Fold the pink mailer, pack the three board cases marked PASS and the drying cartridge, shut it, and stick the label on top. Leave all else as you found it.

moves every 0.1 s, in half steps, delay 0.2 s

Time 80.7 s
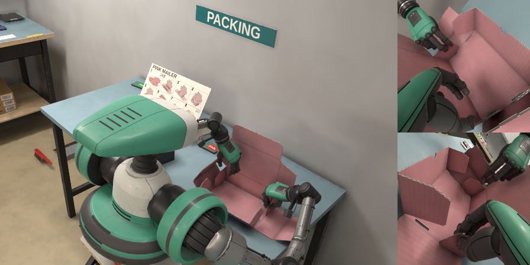C533 R586753519498595530422479560000t514540623i524550625m503553624r490543556l478542551e574724417 L543738552493594533424474559036t514478624i523428625m506428625r490459566l479461559e452712561

L483532514
L474530522
L476530520500500498500
L486534511497500497500
L495532505497500497500
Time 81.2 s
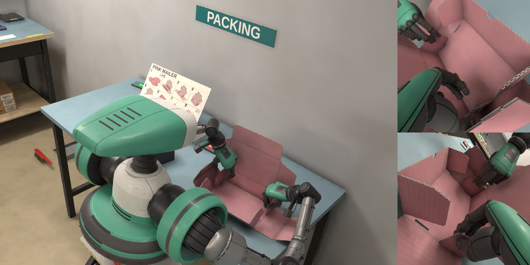C533 R586753519498595530423479560000t514540623i525550625m503553624r490543556l478542551e574724417 L539746556491593535425470559036t514478624i523428625m506428625r490459566l479461559e448714561

L497528503497500497500
L498518502
hold
hold
hold
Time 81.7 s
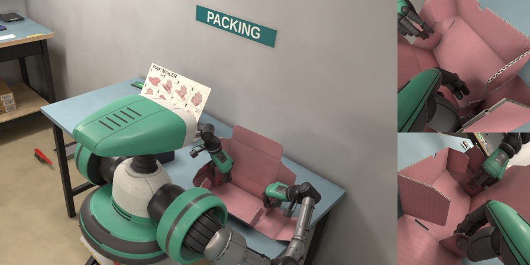C533 R585753519498595530423479560000t514540623i525551625m503553624r490543556l478542551e574724417 L537753557493594534424473559036t514478624i523428625m506428625r490459566l479461559e443717560

Ri495484492 Lt501497500i500502500m500503500
Lt501495500i500504500m500505500
Rt506523490i496484492 Li500504500m500505500
Lt500496500i500504500m500505500
Lt500496500i500504500m500505500
Lt500496500i500504500m500505500
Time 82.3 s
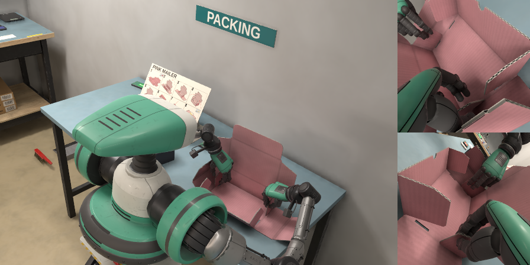C533 R585753519498595530422479560000t513540623i521551625m503553624r490543556l478542551e574724417 L537753557494594534424473559027t515474624i523432625m506433625r490459566l479461559e443717560

Lt500496500i500504500m500505500
Lt500496500i500504500m500505500
Lt500496500i500504500m500505500
Lt500496500i500504500m500505500
Lt500496500i500504500m500505500
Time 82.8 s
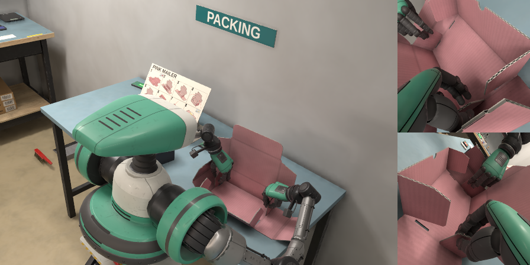C533 R585753519498595530422479560000t514540623i522551625m503553624r490543556l478542551e574724417 L537753557494594534424473559014t515468624i523438625m506440625r490459566l479461559e443717560

Lt499496500i500504500m500505500
Rt505523490m502488494 Lt499496500i500505500m500505500
Lt500495500i500505500
Lt500501500i500505500m500500499
Lt500498499i500502500m500502499
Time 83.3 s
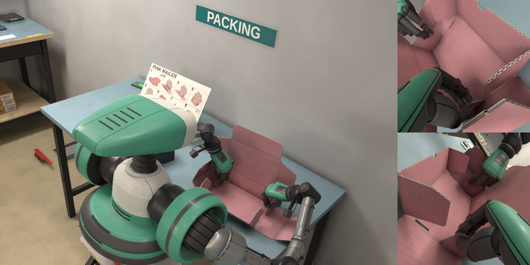C533 R585753519498595530423479560000t514540623i522551625m505553624r490543556l478542551e574724417 L537753557494594534424473559002t515463625i524444625m506447626r490459566l479461559e443717560

Lt501488496i499503498m500507497r500500499l500500499
Lt502478492i498507496m499511495r500500497l501500497
Lt503473488i497510495m499513493
L500506500r500500497
L500512500t502475489i498510496m497513493r500500497l501500498
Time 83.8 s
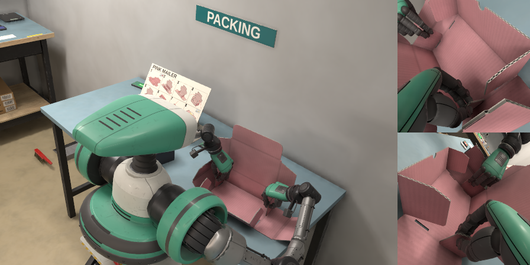C533 R586753519498595530423479560000t514540623i522551625m506553624r490543556l478542551e574724417 L537753557494594534424474559000t515461624i523447625m507448626r490459564l479461557e443717560

Lm496513493l500500498
L500512502r500500497l500500498
Li499508497r500500497l500500498
hold
Lr500499497l500499498
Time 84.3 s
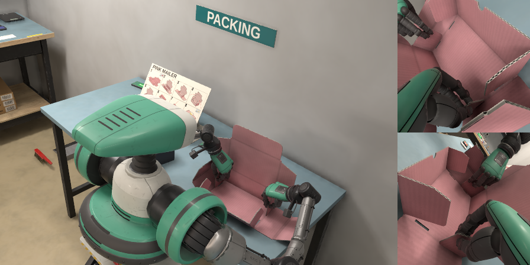C533 R586753519498595530423479560000t514540623i522551625m506553625r490543556l478542551e574724417 L537753556494594534424474559000t515462624i523449624m502449625r490460560l479461554e443718560

Rt503512496i499492496m499494497
Rt501500500i500499500m500499500
R500502502t500499500i500501500m500501500
R500496502t500499500i499501500m500502500 Lt501474488r499499499l500499499
R500476502t500499500i500502500
R500442502t500498500i500503500m500503500
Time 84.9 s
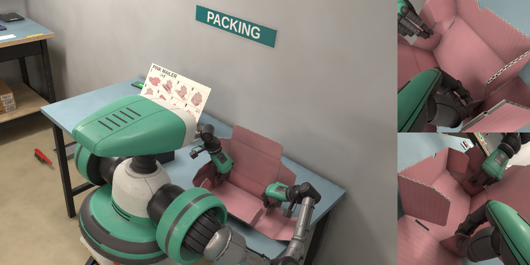C533 R585753518498595530423479560000t513538624i522552626m506554625r490543556l478542551e574724417 L537753556494594534424474559000t515462624i523449624m502449625r491459557l479460552e443718560

R497424497497500505500t501491500i500511500m500509500r500498504l500498503
R493426487488500513500t501485500i501515500m500514500r500499503l500499503
R491448477480498521500i501516500m500514500r500498507l501498506
R490470474475498524500t501492501r500499504l501500503
R487488470473498526500i501505500r500500504l500500503 Lt500474488m503512493r500499499l500499500
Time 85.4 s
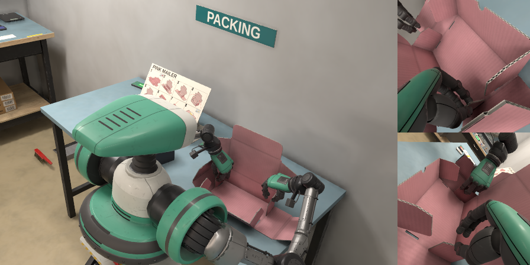C533 R585741517494596527423478561019t514529624i522562625m506563625r490542558l478541553e576720419 L538753556494594534424474559000t515462624i523449624m502450625r490458556l478459551e443718560

R487496470473500526500i501501500r500500502l500500502
R487496470473500526500r500500502
R487498470473500526500r500500502
R485504470473498526500r500500502l500500501 Li498508496m501511494
R484516473473498526500r500499501
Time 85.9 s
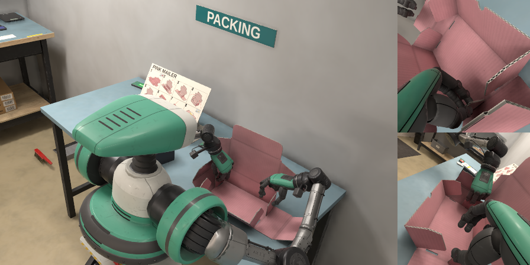C533 R581736509473596506428476565036t515521625i524572625m506572625r490541564l478540558e578718421 L538753556494594534424474559000t515462624i523449624m504450625r490457556l478458551e443718560

R485530481478500521500r500499501
R488544492487500513500l501499501 Lt499474489
R492548502
R493542508
R497528505
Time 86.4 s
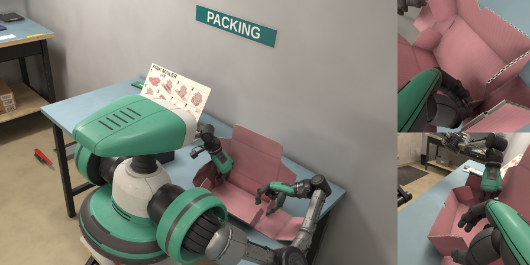C533 R576741502455589488432475569036t515521625i524572625m506572625r490540566l478540559e577719422 L538753556494594534424474559000t515462624i523449624m504449625r490457556l478458551e443718560

L498510502
R500502502
hold
hold
hold
Rt500504500i500497500m500498501 Lt498474488
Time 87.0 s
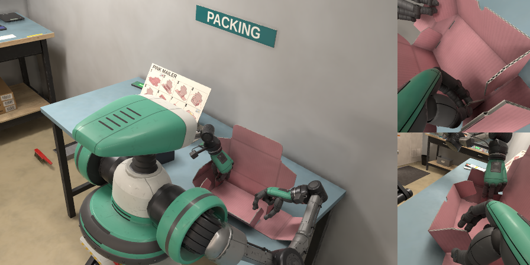C533 R575747503455588487432475569036t515521625i524572625m506572625r490540566l479539560e576721423 L538753556494594534424474559000t515462624i523449624m504449625r490457556l478458551e443718560

Rt500506500i500495500m500496501
Rt500506500i500495500m500495500
Rt500506500i500495500m500494500
Rt500505500i500495500m500494500
Rt500505500i500495500m500495500
Rt500505500i500494500m500494500
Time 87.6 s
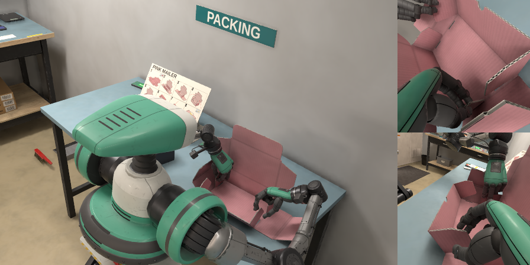C533 R575747503455588487432475569024t515528625i524567625m506567626r490540566l479539560e576721423 L538753556494594534424474559000t514462624i523449624m504449625r490457556l478458551e443718560

Rt500505500i500494500m500494500
Rt500505500i500494500m500494500
Rt500506500i500494500m500494500
Rt500506500i500494500m500494500
Rt500506500i500494500m500494500
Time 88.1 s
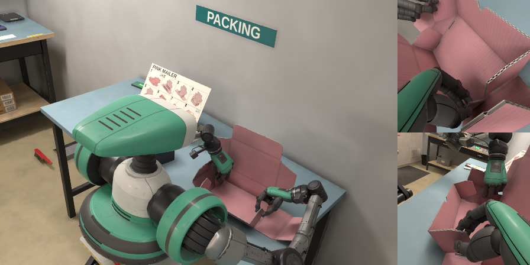C533 R575747503455588487432475569008t515535625i524558626m506558626r490540566l479539560e576721423 L538753556494594534424474559000t514462624i523449624m504449625r490457556l478458551e443718560

Rt501507497i499496498m500497498
Rt502520491i497490495m499492494r500500497l500500498
Rt504532483i496485492m499487491
Rt504533482i496484492m499485491r500500497l501500497
R501502504i495483492r500500497l501501497
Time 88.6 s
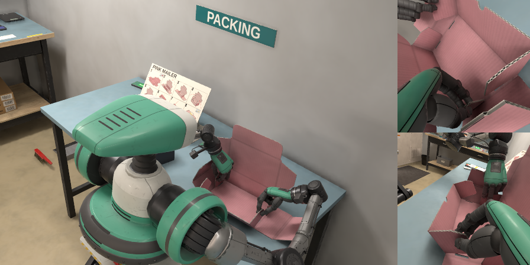C533 R575747503455588487432475569000t515540624i524553626m506553625r490540566l479539559e576721423 L538753556494594534424474559000t514462624i523449624m504449625r490457556l478458551e443718560

R505510511r500500497
R507518521r500500497l500500498
R504516518t503532483r500500497l500500498 Lt497474488i498508497
hold
R500512500i491483492m499484491r500501497l500501498
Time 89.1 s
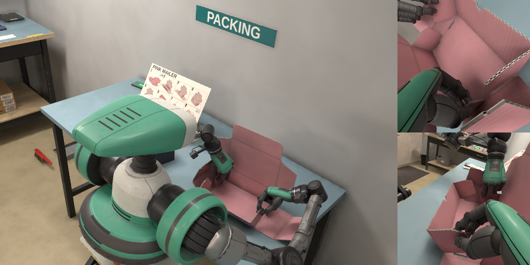C533 R576748505455588488432475569000t517541624i528553625m505553625r490540561l479540555e575721425 L538753556494594534424474559000t514462624i523449624m504449625r490457556l478458551e443718560

hold
hold
R506518509t502531484i493482491r499501499l500501499
R512524516
R515526519
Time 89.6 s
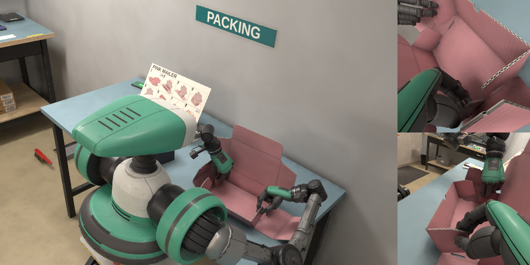C533 R576748506455588487432475569000t517542623i526553625m508553625r490541557l479541552e575721426 L537753556494594534424474559000t514462624i522448624m504449625r490457556l478458551e443718560

R512526518t502529485m497483490r500501499l500501499
R510526516
R509524514t502529485m497482489r500502499
R508522510
R506520509
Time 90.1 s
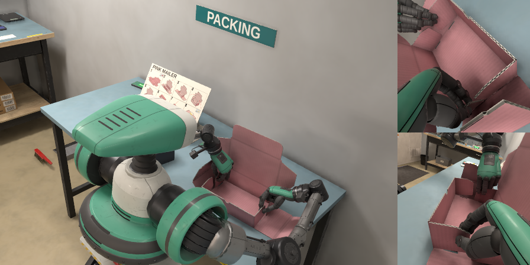C533 R579751510455588487432475569000t516543623i521554625m506554626r490542556l478542551e575720432 L537753556494594534424474559000t514462624i522448624m504449625r490457556l478458551e443718560

hold
R501512504t501528485m497482488
hold
R500510502
hold
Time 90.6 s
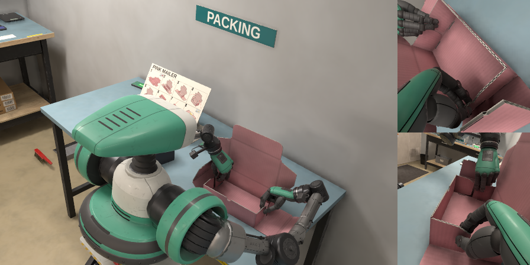C533 R580753511455588487432475569000t517543623i521554625m507554626r490543556l478542551e575719435 L537753556494594534424474559000t514462624i522448624m504449625r490457556l478458551e443718560

L498506502t498486495i500504498m501506497
Rt500528486m498481488 L498502502t499500500i500501500m500501500
L498498502t500501500i500499500m500499500
L500496502t500501500i500498500m499499500
L500494502t500501500i500498500m499498500
L500492502t500502500i500497500m499498500
L500474500496498499500t500508499i500491500m500489499r500501504l501502502
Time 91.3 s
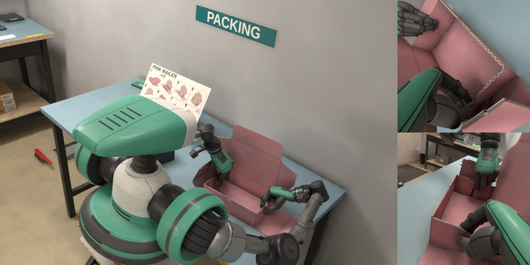C533 R580754512455588488432475569000t516543623i521554625m506554626r490543556l478542551e575719435 L537753557494594534424473559002t514464625i522447624m504447626r490457556l478458551e443717560

Rt499528485 L499444496489498496500t501511500i501486501m502485500r500501503l500501503
L497420495481498490500r500502507l501502505
L493414495474498485500t501505500m502493500r500501504l500501504
L485422499470498484500
Rt499527486m498481487 L478434503467500483500m501499500r500500502l500500502e467492507
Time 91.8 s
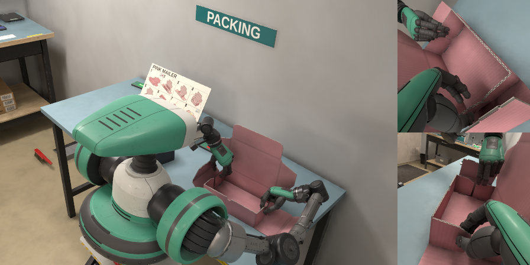C533 R580754512455588488432475569000t516543623i521554625m506554626r490543556l478542551e575719435 L537743556496596527423480560026t514474624i523433625m505433625r490459560l478460554e443715561

L470452511467500481500i500499500r500500502
L458474522469500480500r500500502l501500502
L447492528469500480500r500500502
Rt498527486m497480487 L445504531471502478500
R500510500 L449512530470502476500l500500501
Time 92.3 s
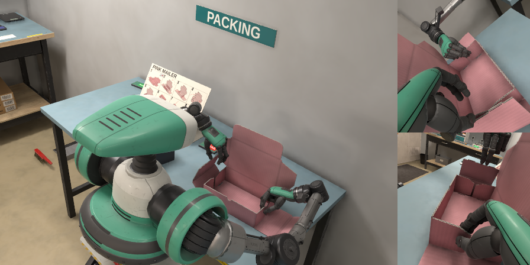C533 R580754512455588488432475569000t516543623i521554625m507554626r490543556l478542551e575720435 L531728556512599501421509561030t515475624i523431625m506430625r490459564l478460558e433714562

R500512500 L455518528472502475500
R500516500e502498498 L461526525474502475500
R500518500 L468536521474502475500
R500520500t497527486m498480486 L481552515476500477500
R500522500 L497568505479500478500
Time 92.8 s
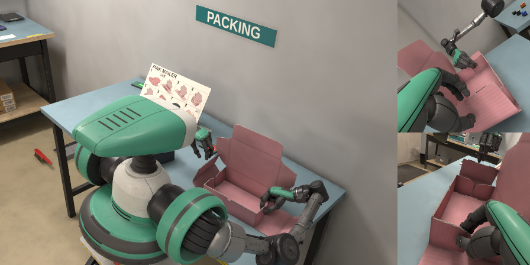C533 R580754512455589488432475569000t516543623i521554625m507554626r490543556l478542551e575719435 L519730562532592477427539556030t515475624i523431625m506430625r490459566l478461559e416719557

R500524500t504531484i499482492m498483490 L506564499486500483500
L508538498e501516487
hold
hold
R500524500494502501500
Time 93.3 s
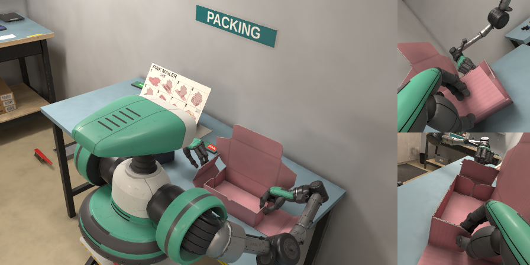C533 R580754512456589489432474568000t516543623i521555626m508555626r490543556l478542550e575719434 L517743562547581464436559549030t515475624i523431625m506430625r490459566l478461559e414728550

hold
hold
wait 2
L505502505
hold
L505502505
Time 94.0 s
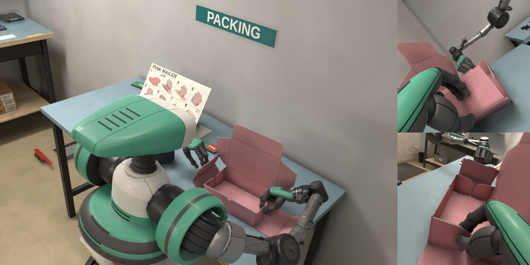C533 R580754512456589490432474569000t517544623i522555626m508555627r490543556l478542550e575719434 L517743562546581465436558550030t515475624i523431625m506430625r490459566l478461559e413727550

hold
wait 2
R500522498498502498500
R499522496501502496500
R499522496499502496500
hold
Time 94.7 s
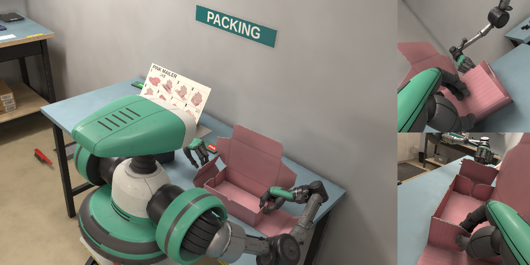C533 R580754512457590491432474569000t517544623i522555626m508555627r490543556l478542550e575719433 L518743563546581465436558550030t515475624i523431625m506430625r490459566l478461559e414727550

hold
R500514498
R498508498
R498506498
R498508498
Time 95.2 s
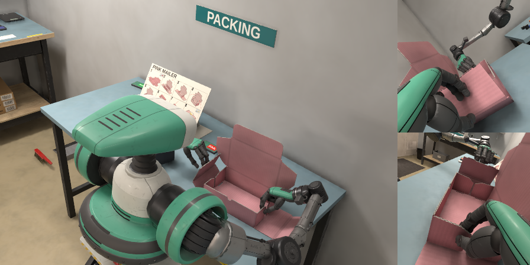C533 R581754512459591492432475569000t517544623i522555626m508555627r490543555l478542551e575720432 L518743563546581464436558550030t515475624i523431625m506430625r490459566l478461559e414727550

R500516498
R498524498
hold
R500524498
R500524498
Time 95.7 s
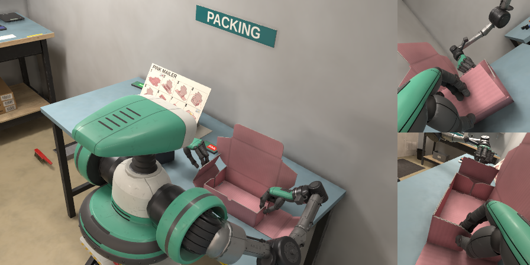C533 R580754512459591493432475569000t517544623i522555626m508555627r490543556l478542551e575720432 L518743563546581465436558550030t515475624i523431625m506430625r490459566l478461559e414727550

hold
hold
L508504498
L517506492
L529502481
L539496475
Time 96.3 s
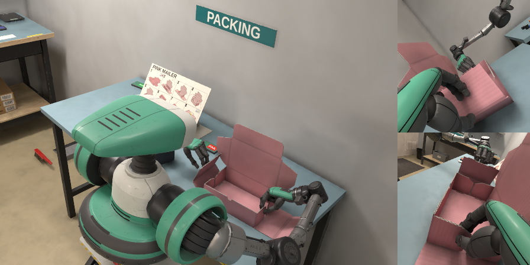C533 R580754512459591493432475569000t517544623i522555626m508555627r490543556l478542550e575720432 L518743562546581464436558550030t515475624i523431625m506430625r490459566l478461559e414727550

L546494469503500505500i501500500
L549498464507500511500
L548502467512500516500
L544510470514500517500
L536518476517500521500
